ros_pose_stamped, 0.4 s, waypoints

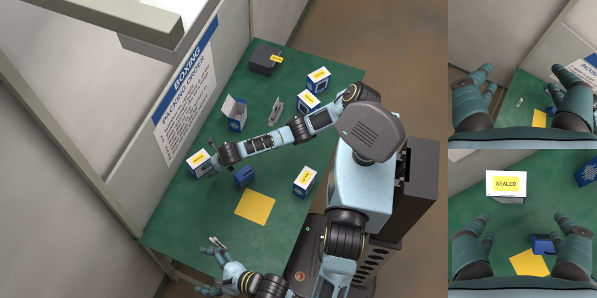R 531 -73 157, 33 -24 -91, -60 -80 0, 99, tips 19 -58 131, 19 58 131, -19 58 131, -19 -58 132. L 424 388 454, 87 -16 -46, 6 -90 43, 90, tips 19 53 131, 19 -53 131, -19 -53 131, -19 53 131. Base. Camera 211 635 1690, 18 -44 -88, -97 -24 -8
right_pose: {position: {x: 0.5311, y: -0.0726, z: 0.1573}, orientation: {x: 0.928, y: -0.310, z: 0.198, w: 0.066}}
right_gripper: {position: 0.0995}
right_thumb: {thumb_x: 0.0186, thumb_y: -0.0580, thumb_z: 0.1310}
right_index: {index_x: 0.0186, index_y: 0.0576, index_z: 0.1315}
right_middle: {middle_x: -0.0186, middle_y: 0.0576, middle_z: 0.1315}
right_ring: {ring_x: -0.0186, ring_y: -0.0576, ring_z: 0.1315}
left_pose: {position: {x: 0.4242, y: 0.3880, z: 0.4538}, orientation: {x: 0.844, y: 0.139, z: 0.488, w: 0.175}}
left_gripper: {position: 0.0904}
left_thumb: {thumb_x: 0.0186, thumb_y: 0.0532, thumb_z: 0.1308}
left_index: {index_x: 0.0186, index_y: -0.0534, index_z: 0.1311}
left_middle: {middle_x: -0.0186, middle_y: -0.0534, middle_z: 0.1311}
left_ring: {ring_x: -0.0186, ring_y: 0.0534, ring_z: 0.1311}
base: {forward: 0.0000, left: 0.0000, turn_left: 0.000}

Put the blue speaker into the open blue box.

right_pose: {position: {x: 0.4411, y: -0.0938, z: 0.1403}, orientation: {x: 0.922, y: -0.328, z: 0.196, w: 0.067}}
right_gripper: {position: 0.1002}
right_thumb: {thumb_x: 0.0186, thumb_y: -0.0586, thumb_z: 0.1309}
right_index: {index_x: 0.0186, index_y: 0.0578, index_z: 0.1310}
right_middle: {middle_x: -0.0186, middle_y: 0.0578, middle_z: 0.1310}
right_ring: {ring_x: -0.0186, ring_y: -0.0582, ring_z: 0.1310}
left_pose: {position: {x: 0.4240, y: 0.3863, z: 0.4544}, orientation: {x: 0.844, y: 0.139, z: 0.489, w: 0.173}}
left_gripper: {position: 0.0907}
left_index: {index_x: 0.0186, index_y: -0.0532, index_z: 0.1306}
left_middle: {middle_x: -0.0186, middle_y: -0.0532, middle_z: 0.1306}
left_ring: {ring_x: -0.0186, ring_y: 0.0532, ring_z: 0.1306}
base: {forward: 0.0001, left: 0.0001, turn_left: 0.000}
